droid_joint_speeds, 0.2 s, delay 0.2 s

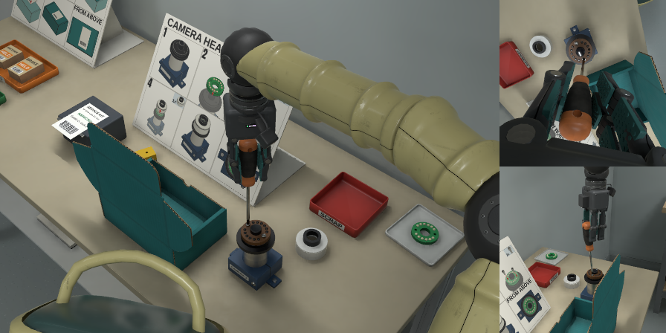R joints 140 4 67 90 -40 -77 31, 603 218 1066, 2 0 -100, -64 77 -1, 32. Torso joints 434. Camera -58 -207 1832, 60 39 -70, 54 -84 1

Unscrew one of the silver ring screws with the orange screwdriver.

[-0.34, 0.07, 0.41, -0.01, -0.37, -0.29, -1.88, 0.80, 0.004]
